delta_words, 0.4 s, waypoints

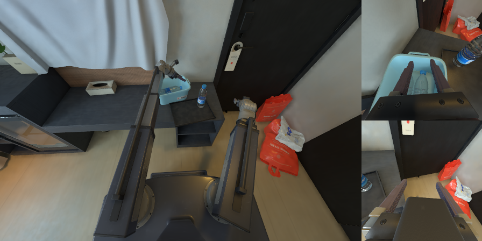R 415 585 580, 34 56 76, 93 -10 -34, 80. L 16 614 868, 63 68 38, 53 -1 -85, 44. Camera 804, 0 81 58, 100 0 0

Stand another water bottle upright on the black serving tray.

R down 89 tipaway 0 L left 4 down 95 away 5 tipnear 1 cw 1 tipleft 2
